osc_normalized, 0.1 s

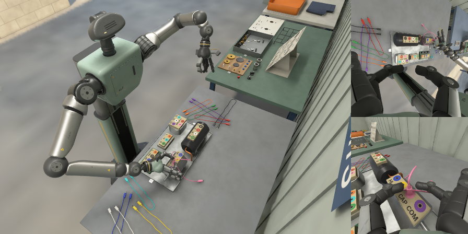R 517 -125 143, 55 79 -28, 82 -57 1, 22, tips 0 -20 129, 23 103 129, 0 20 131, -23 102 129. L 424 329 414, 23 -52 -83, -7 -85 52, 22, tips 0 21 129, 23 -103 129, 0 -19 130, -23 -100 132. Base. Camera 905 -639 1247, -38 54 -75, 84 55 -4

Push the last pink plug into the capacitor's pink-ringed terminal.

[-0.005, -0.003, 0.045, 0.000, 0.000, 0.000, 0.67, 0.000, 0.000, 0.000, 0.000, 0.000, 0.000, 0.000, 0.000, 0.000, 0.000, 0.000, 0.000, 0.000, 0.000, 0.000, 0.000, 0.000, 0.000, 0.64, 0.000, 0.000, 0.000, 0.000, 0.000, 0.000, 0.000, 0.000, 0.000, 0.000, 0.000, 0.000, 0.000, 0.000, 0.000]
